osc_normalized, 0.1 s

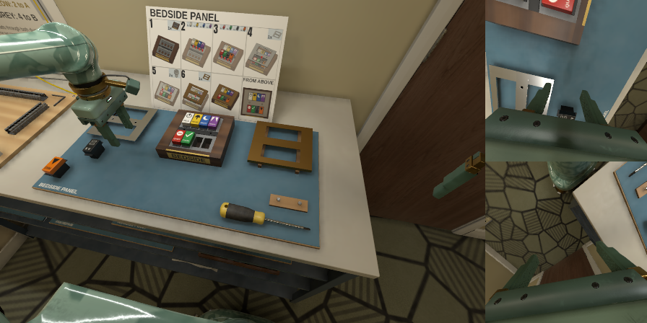R 377 -329 164, 0 1 -100, 40 92 1, 110. L 479 406 87, 0 0 -100, -100 -2 0, 56. Base. Head 12 52. Camera 156 16 474, 60 13 -79, 21 -98 0

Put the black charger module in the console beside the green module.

[0.000, 0.000, 0.000, 0.000, 0.000, 0.000, -1.00, -0.036, 0.122, -0.007, 0.000, 0.000, 0.000, -0.07, 0.000, 0.000, 0.000, 0.000, 0.000]
